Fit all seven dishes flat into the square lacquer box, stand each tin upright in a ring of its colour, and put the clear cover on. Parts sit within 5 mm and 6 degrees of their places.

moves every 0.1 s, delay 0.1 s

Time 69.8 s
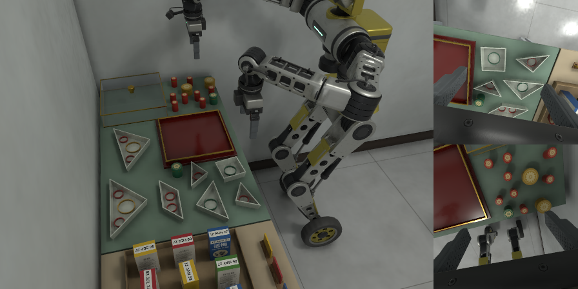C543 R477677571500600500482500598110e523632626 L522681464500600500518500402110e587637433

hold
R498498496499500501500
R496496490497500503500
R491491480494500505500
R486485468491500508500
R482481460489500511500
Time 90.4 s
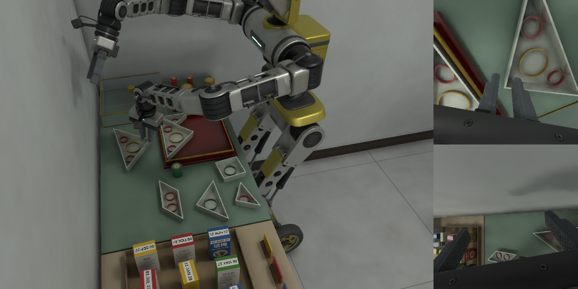C543 R405652480466577446461541583110e461629569 L433728498488599506409487539020e498655457

L492505490
hold
L499501499
hold
hold
L499508501500499500500
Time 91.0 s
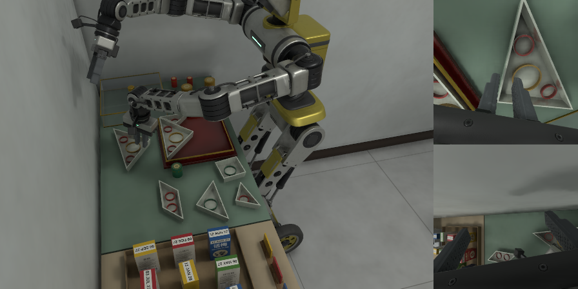C543 R405652480466577446461541583110e461629569 L429730494488599505408487538020e498657459

L499515502501499500500
L499517502
L500514500e499505504
L500510500
L500505500
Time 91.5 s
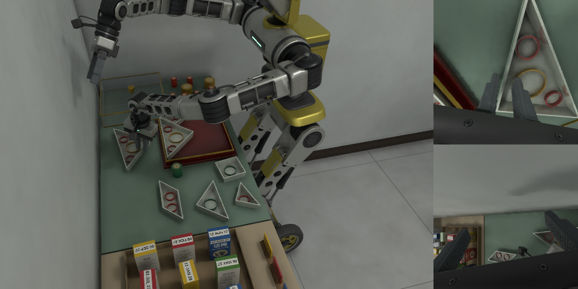C543 R405652480466577446461541583110e461629569 L429736495488599505408487537020e497661461

hold
hold
L500500500500500500480
hold
hold
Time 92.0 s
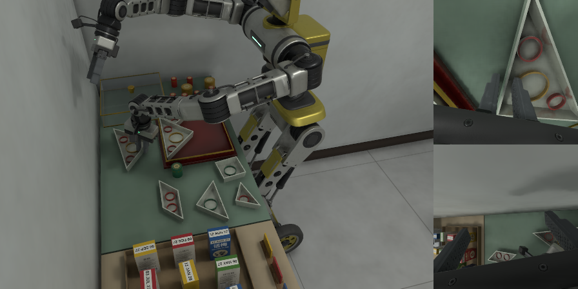C543 R405652480466577446461541583110e461629569 L429738495488599505408487537002e497661461

hold
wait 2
L500493500
L502484500499499500500
L505473501499497501500
L510466502500493501500
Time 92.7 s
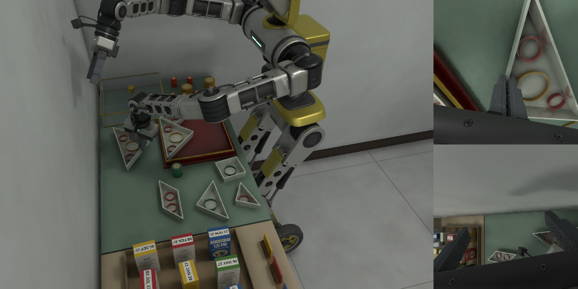C543 R405652480466577446461541583110e461629569 L429734495488599505408487537002e497659460

L517470503501488500500
L523480505500485499500e506481485
L525490505500483500500e506485487
L526496505500482500500e507491487
L526499505501482500500e505493491
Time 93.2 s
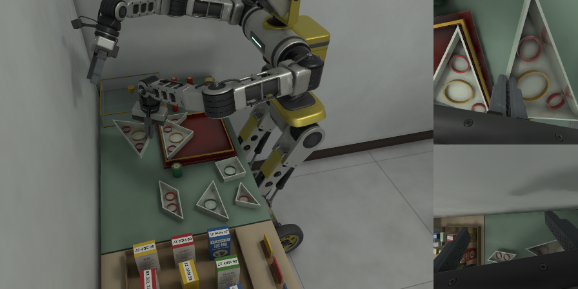C543 R405652480466577446461541583110e461629569 L439722497487599501402487515002e500649451

L525500506500482500500
L525500505500482500500
L526499505500482500500
L526499505500483500500
L525500506501483500500
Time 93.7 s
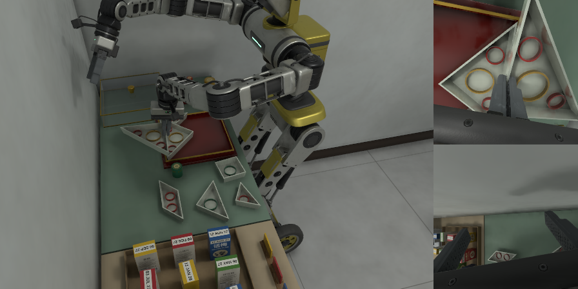C543 R405652480466577446461541583110e461629569 L454721500487599497403486480002e503646447

L525500505501482500500
L526500505500482499500
L526500506500482499500e501496499
L526500506500482500500
L526499506500482500500
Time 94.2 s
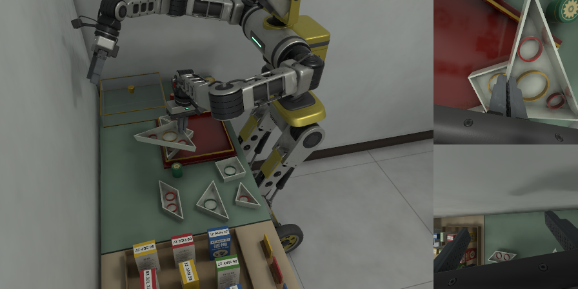C543 R405652480466577446461541583110e461629569 L468721502489599493415487449002e505645445

L526499505500482500500
L526501505500483500500
L525502506500483500500
L522504505500485500500
L518508504500488500500
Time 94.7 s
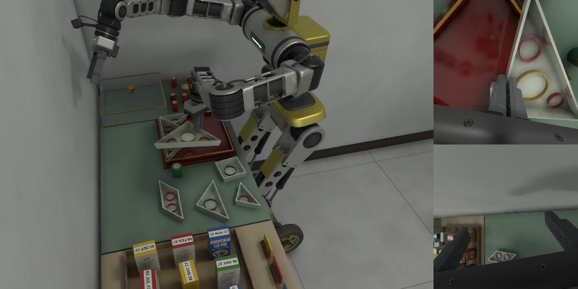C543 R405652480466577446461541583110e461629569 L484722506492599490439487422002e505646445

L512511502500492500500
L505510501500496500500
L502506501
L500502500499500500500
L500500500
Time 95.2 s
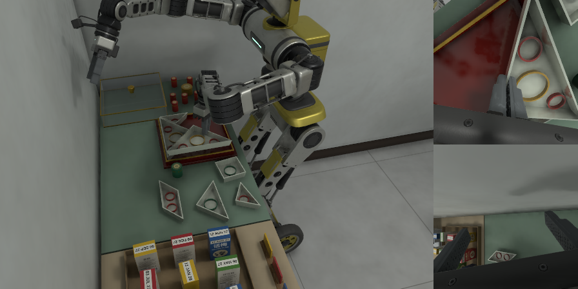C543 R405652480466577446461541583110e461629569 L488726507493599489448487416002e504649445

L500499500
L500500500
L500505500
L500511500500500501500
Re499500500 L500514500e498505503
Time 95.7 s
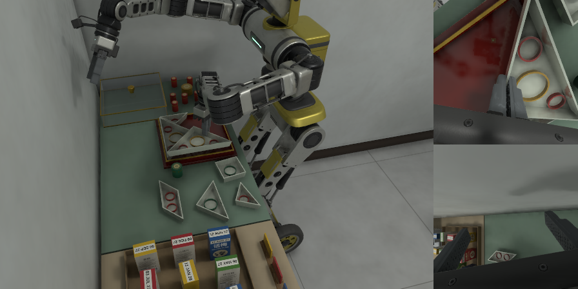C543 R405652480466577446461541583110e461629569 L488728507493599488448487416002e504650446

L500513500
L500510500
L500507499
L500504500
L500503500500500500512
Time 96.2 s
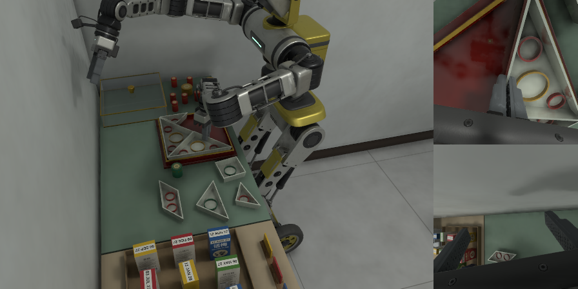C543 R405652480466577446461541583110e461629569 L488734506492599489448486416002e503653447

hold
hold
hold
L500498500
L500493500
L499487499
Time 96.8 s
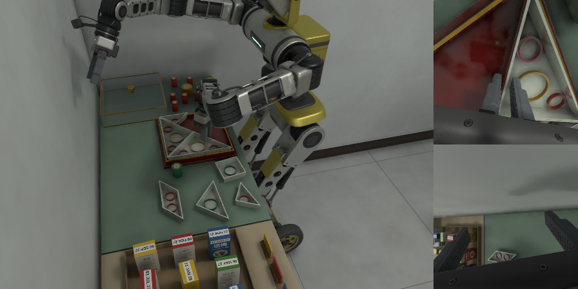C543 R405652480466577446461541583110e461629569 L488734506492599489448486416014e503653447

L496483492500502500500
L493483484501505499506
L487488472503509498500
L481495461503513497500
L479499455503514497500
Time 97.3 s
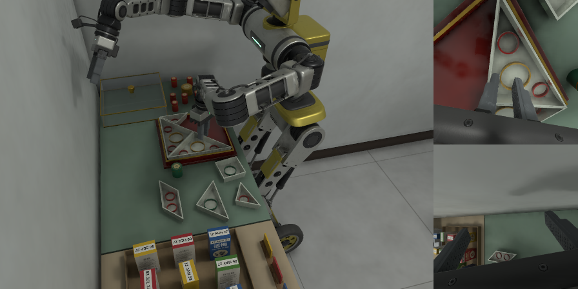C543 R405652480466577446461541583110e461629569 L484727499493599491441489420020e509648439

L479500455504515497500e526495476
L479500455503515496500
L479500454503515496500
L479500454503515496500
L480500454502515496500
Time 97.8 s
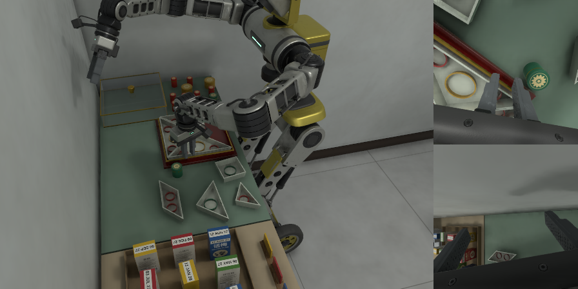C543 R405652480466577446461541583110e461629569 L473726474499600499421499439020e522646427

L480500455502515496500
L479501455502515496500
L479500454501515496500
L481500455501515496500e488502508
L483502461501513497500e487503510
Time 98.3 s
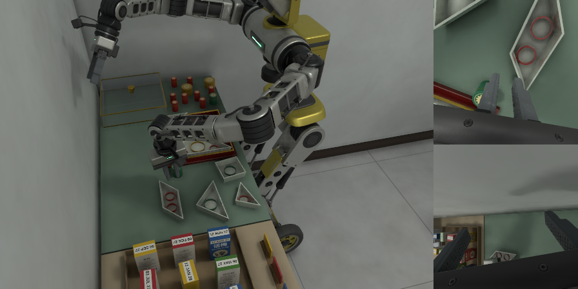C543 R405652480466577446461541583110e461629569 L460726446508600503407509466020e521649428

L485504468501510497500
L491507479500507498500
L496508489
L498505496499501500500
hold
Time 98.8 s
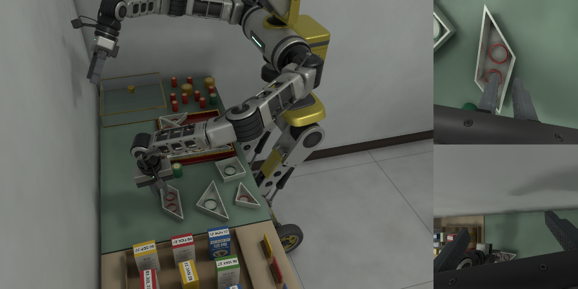C543 R405652480466577446461541583110e461629569 L455729434513599503403513479020e516653431

hold
hold
L500508499
L500515500
L500517500
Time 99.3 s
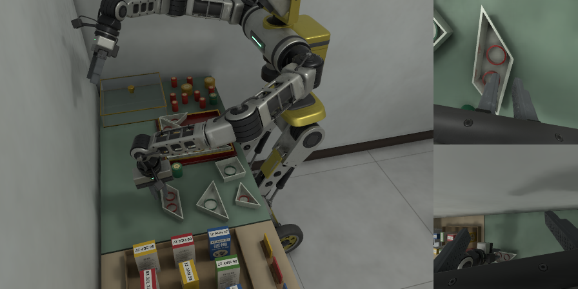C543 R406652480466577446461541583110e461629569 L454731434513599503403513479020e516654432

L500515500
L500510500
L500504501
L499501500
L500501500500501501480
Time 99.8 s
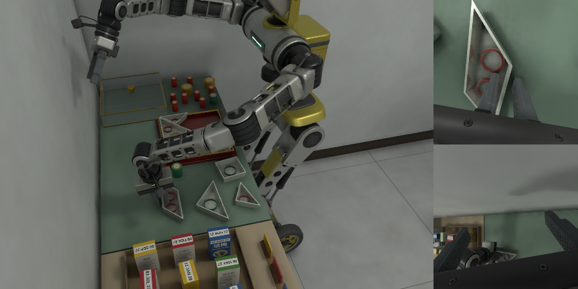C543 R405652480466577446461541583110e461629569 L454737434513599503403513479020e515657433

hold
L500499500500500500500
hold
hold
L500500500
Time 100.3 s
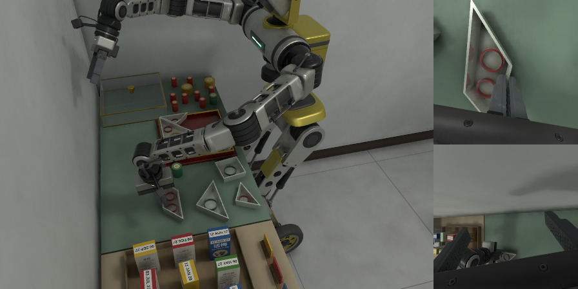C543 R405652480466577446461541583110e461629569 L454737434512599503403513479002e515657433

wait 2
L500492501
L502483503
L505473510500499499500
L510468519e510478490
L516471531e512479489
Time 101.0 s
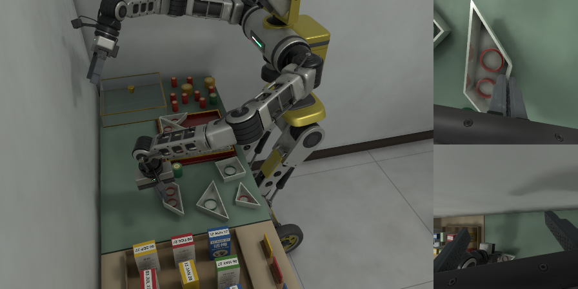C543 R405652480466577446461541583110e461629569 L455731436513599503403513479002e517654431

L521480541e512484491
L523490546e509489494
L524498548e505494497
L524500549e499496501
L525500550e495496504
